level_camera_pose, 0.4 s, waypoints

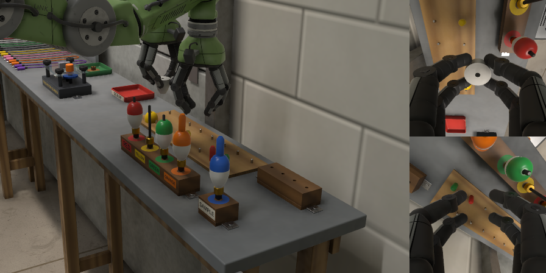R -2 359 1103, -1 100 0, -96 -1 27, 29, tips 18 -21 147, 18 23 147, -18 23 147, -18 -23 147. L -92 347 1258, 1 100 1, -85 1 -53, 15, tips 18 15 146, 18 -16 146, -18 -16 146, -18 16 146. Base. Camera 500, 1 36 93, 100 -2 0
R500590526499600500404499527029t500500500i500500500m500500500r500500500 L477587564501600501415501447015t500500500i500500500m500500500r500500500 B500500500

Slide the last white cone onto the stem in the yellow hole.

R515604527500600500414500551015t500505499i500493499m500494498r500506498 L472582543500600501415500447001t500498499i500503499m500504499r500496499
